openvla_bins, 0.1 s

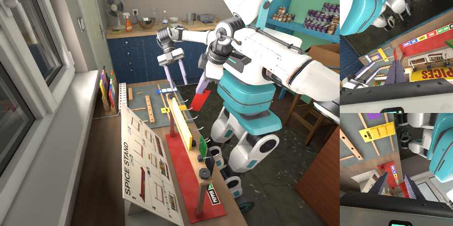R 47 -144 916, 29 96 6, 92 -26 -29, 61. L 116 -90 701, -17 50 85, -12 85 -52, 1. Base. Camera 664, -3 -80 -60

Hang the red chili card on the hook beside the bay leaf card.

126 133 140 144 146 135 122 131 137 120 118 143 144 7 128 128 128
